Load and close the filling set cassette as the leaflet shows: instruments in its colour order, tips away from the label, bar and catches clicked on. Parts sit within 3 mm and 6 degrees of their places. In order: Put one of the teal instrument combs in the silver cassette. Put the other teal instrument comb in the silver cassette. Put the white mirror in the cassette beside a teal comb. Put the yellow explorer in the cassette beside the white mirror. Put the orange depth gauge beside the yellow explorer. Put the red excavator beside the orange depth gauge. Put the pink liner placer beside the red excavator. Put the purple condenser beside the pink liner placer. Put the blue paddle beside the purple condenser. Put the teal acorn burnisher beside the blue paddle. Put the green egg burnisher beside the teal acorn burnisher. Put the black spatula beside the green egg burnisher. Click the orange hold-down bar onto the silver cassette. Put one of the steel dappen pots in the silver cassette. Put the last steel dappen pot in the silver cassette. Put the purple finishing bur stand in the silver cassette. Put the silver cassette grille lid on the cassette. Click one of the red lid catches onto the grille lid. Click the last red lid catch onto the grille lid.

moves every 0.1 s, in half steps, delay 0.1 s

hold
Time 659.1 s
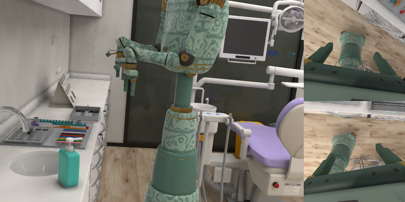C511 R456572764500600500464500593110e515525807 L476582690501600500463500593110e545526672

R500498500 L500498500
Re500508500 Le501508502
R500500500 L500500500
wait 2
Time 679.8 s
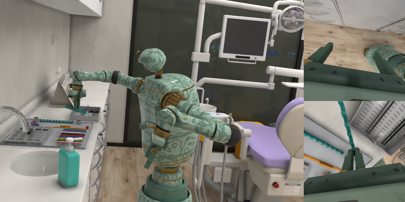C511 R390629771500600500564500577007e446578815 L505632577466594500501500600110e593599589

R505500546500538500500
R505500546502538499500
R505498546502538499500
R504498549500538500500
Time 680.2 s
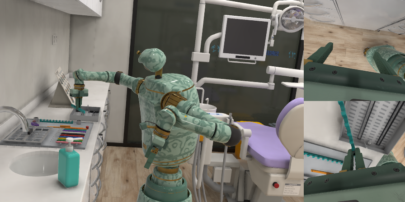C511 R391629781500600500583500555007e451579819 L505632577466594500501500600110e593599589

R506498548500536500500
R505500546500536500500
R505500546501538502500
R505500546503538501500
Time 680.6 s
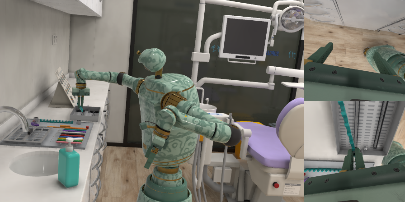C511 R392629791500600499595500531007e456580822 L505632577466594500501500600110e593599589

R504502542502532499500
R503504533500524500500
R502502520500514500500
R501500506500506500500
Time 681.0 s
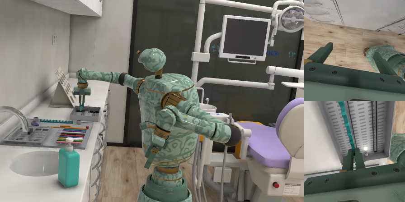C511 R392630799500600500600500510007e459581824 L505632577466594500501500600110e593599589

hold
hold
R499512522501500502500
R497528542
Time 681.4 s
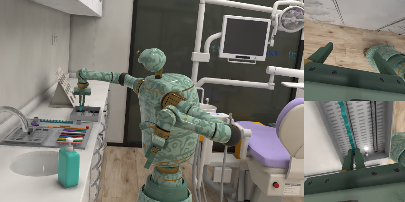C511 R392630799500600500600500509007e460581825 L505632577466594500501500600110e593599589

R497542542
R499550529
R499548514
R500542504
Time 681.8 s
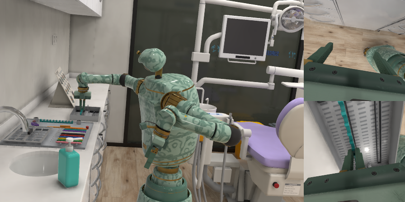C511 R392640807500600500600500508007e461583826 L505632577466594500501500600110e593599589

R500524500498502501500
hold
hold
R502498499
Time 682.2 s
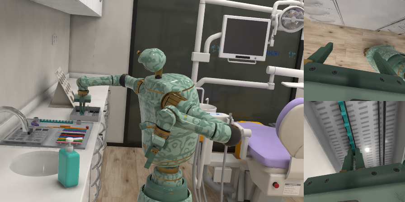C511 R391644807500600500600500508007e461583826 L505632577466594500501500600110e593599589

hold
R500500500
R500502500
R500506500
R500510500
R501510502
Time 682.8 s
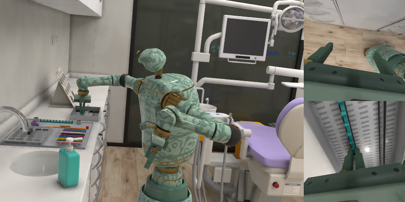C511 R391645807500600500600500508007e461583826 L505632577466594500501500600110e593599589

R501508502
R500504500
R502502499
hold
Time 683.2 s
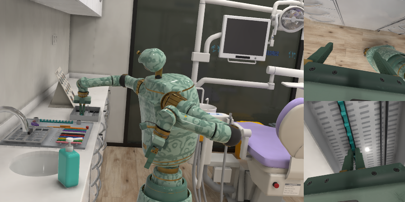C511 R391646807500600499600501508007e461584826 L505632577466594500501500600110e593599589

hold
R501500502500500500510
hold
hold
R500500500
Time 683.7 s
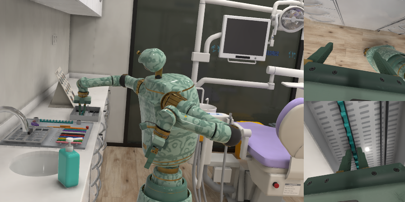C511 R391647807499600499600501508017e461584826 L505632577466594500501500600110e593599589

R500494500
R499462498
R500430496501498502500
R495424484501490502500
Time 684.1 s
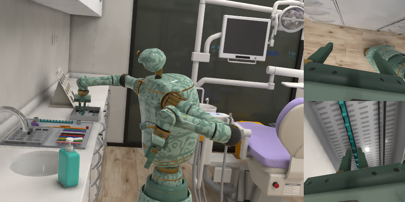C511 R391642807499600499600501508017e462583826 L505632577466594500501500600110e593599589

R490440471500480500500
R485464463501470497500
R483480461501464497500
R483490456500462500500e471486487
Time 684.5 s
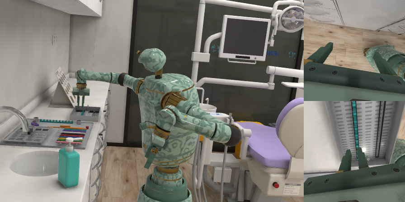C511 R389631801499600500597501524017e459582824 L505632577466594500501500600110e593599589

R482494455500462500511
R481494453500462500500
R483498452500462500500
R483496452498462501500
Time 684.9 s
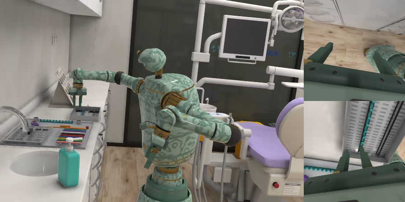C511 R385630791500600500586500550028e452579820 L505632577466594500501500600110e593599589

R481494453498462501500
R482496455500464500500
R481496453500462500500
R481496453500462500500
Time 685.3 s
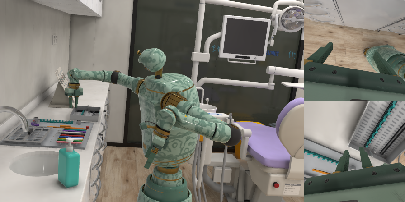C511 R381629781500600500569500572028e446578815 L505632577466594500501500600110e593599589

R483496452500462500500
R483496452500462500500
R481494453500462500500
R481494453500462500500
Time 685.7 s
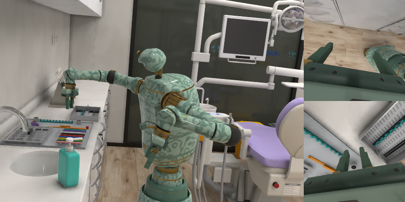C511 R377628771500600500547500588028e440577809 L505632577466594500501500600110e593599589

R483496452500462500500
R483496452498462501500
R481494453498462501500
R481496453500462500500
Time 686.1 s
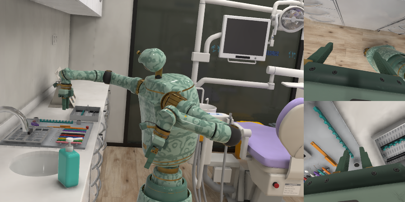C511 R373627761500600500520500598028e434577802 L505632577466594500501500600110e593599589

R482496455500464500500
R486496462501470502500
R491496473501478502500
R494498487
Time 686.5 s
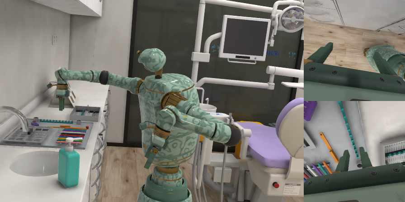C511 R370627752500600500496500600028e429577794 L505632577466594500501500600110e593599589

R498498497498496501500
hold
hold
R502500499
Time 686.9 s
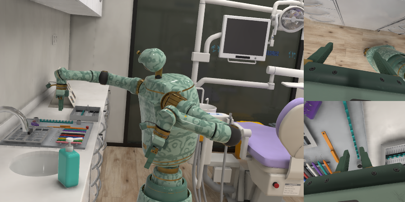C511 R369627751500600500493500600028e428577793 L505632577466594500501500600110e593599589

hold
R496514500e498498497
R487542501
R482562501
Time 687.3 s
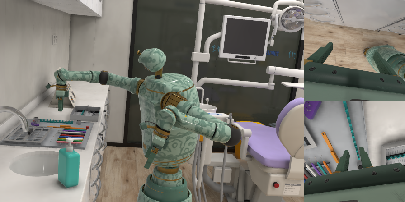C511 R368629751500600500493500600028e428577793 L505632577466594500501500600110e593599589

R485570502500498500500
R491560501
R497548499
R500530500
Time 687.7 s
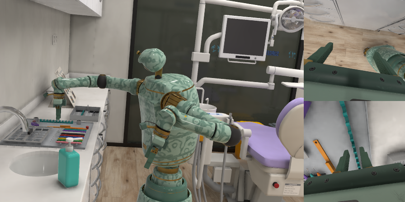C511 R366642751500600500492500600028e426583790 L505632577466594500501500600110e592600589

R501514502500500500500
R501504502
hold
hold
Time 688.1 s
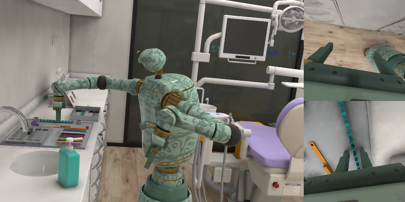C511 R366646751500600500492500600028e426585790 L505632577466594500501500600110e593599589

R500498500500500500472
hold
hold
hold
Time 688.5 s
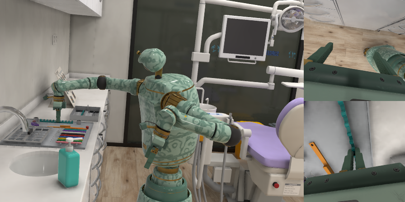C511 R365645751500600500492500600007e426585790 L505632577466594500501500600110e592600589

R501492502
R501460502
R504428502500502500500
R514422512500510500500
R524440525500520500500
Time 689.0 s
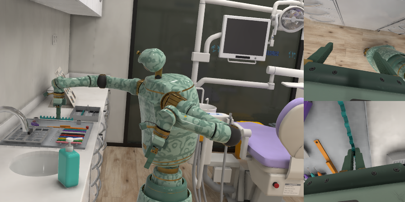C511 R366638752500600500493500600007e427582791 L505632577466594500501500600110e592600589

R531464533500530500500
R535484535501536497500
R539494537501540497500
R541498541500540500500
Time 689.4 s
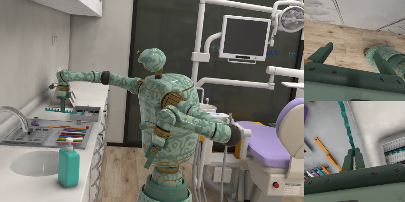C511 R372629758500600500512500599007e431577799 L505632577466594500501500600110e592600589

R542498542500540500500
R541500541499538498500
R541500541499540498500
R541500541502540499500
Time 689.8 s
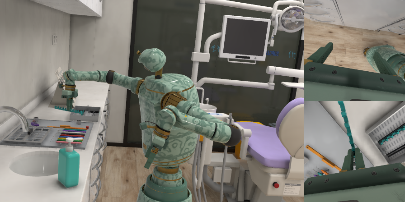C511 R380629766500600500540500592007e439577808 L505632577466594500501500600110e592600589

R541498541502538499500
R542498542500538500500
R542500542500540500500
R541500541500540500500
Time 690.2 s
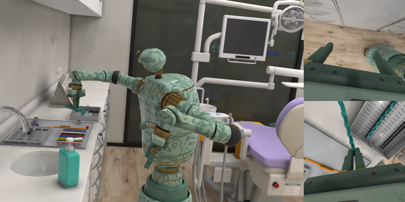C511 R389629775500600500565500576007e448578817 L505632577466594500501500600110e592600589

R540498539501538497500
R541498541501538497500
R541500541500538500500
R541500541500538500500
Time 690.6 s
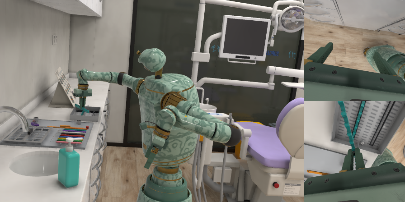C511 R397629783500600500584500555007e457580823 L505632577466594500501500600110e593600589

R541498541500540500500
R541498541502540499500
R540502539502540499500
R535508535500536500500
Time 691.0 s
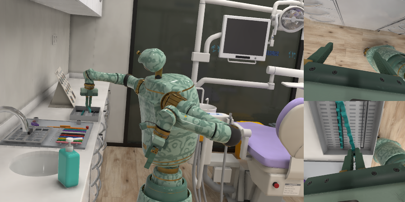C511 R406629792500600500596500528007e468583828 L505632577466594500501500600110e592600589

R525524527500526500500
R519534519499514498500
R510526508499506498500e515510502
R504510502500502500500e507508500
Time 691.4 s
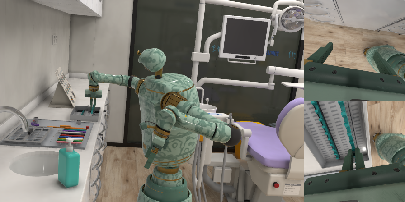C511 R411634798500600500600500509007e475586831 L505632577466594500501500600110e593600589

Re502504499
hold
hold
R498502527
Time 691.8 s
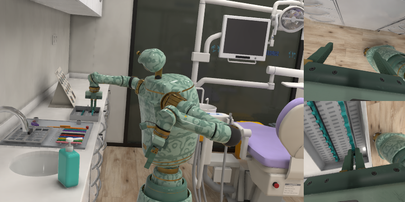C511 R412635798500600500600500508007e476587831 L505632577466594500501500600110e592600589

R495506550
R497518553
R497530542501500502500
R499538522e511512503 Le498500501
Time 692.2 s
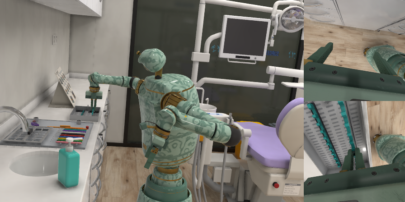C511 R411637806500600499600500508007e479587832 L505632577466594500501500600110e592600589

R500538507
R500524500
hold
hold
